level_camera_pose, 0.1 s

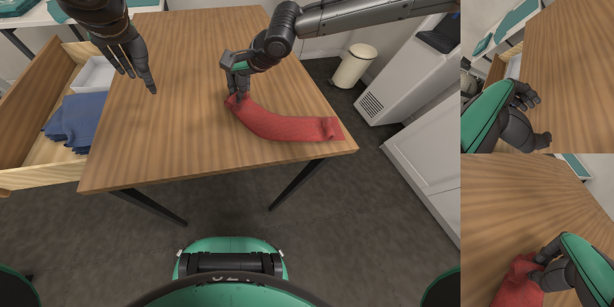R 20 328 391, 2 100 -3, -57 3 82, 0, tips 16 39 125, 21 54 127, 5 52 126, -13 48 121, -28 49 110. L -184 223 327, 0 100 1, 50 1 -87, 52, tips 15 -13 124, 21 -80 125, 4 -80 125, -12 -81 122, -28 -83 109. Base. Head 0 46. Camera 1186, 0 86 51, 100 0 0
R505582348502600497443503582000t500500500i500500500m500500500r500500500l500500500 L454556332500600501550501413052t500500500i500500500m500500500r500500500l500500500 B500500500 E500500

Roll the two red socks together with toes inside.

R505582348499600501443498582000t506542475i497473487m499487492l500501500 Lt500501500 E500499
